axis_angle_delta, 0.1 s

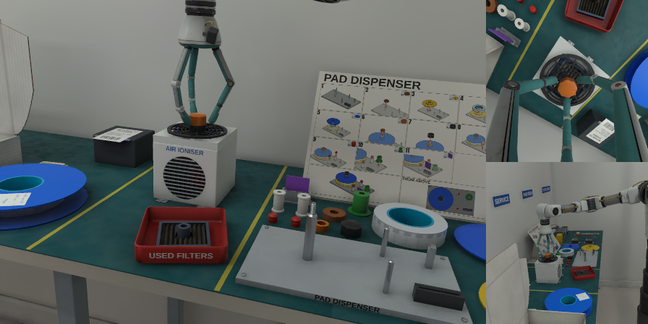R 647 -84 170, 1 0 -100, -11 99 0, 45, tips 0 -28 200, 25 15 200, -25 14 199. Base. Camera -164 -382 362, 92 22 -32, 25 -97 6

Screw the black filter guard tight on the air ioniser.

position: -0.1 0.0 0.0; rotation: -0.01 0.01 1.00 37.5; gripper: 3.6; thumb: 0.0 0.6 0.0; index: -0.5 -0.3 0.0; middle: 0.4 -0.2 0.0
base: 0.0 0.0 0.0
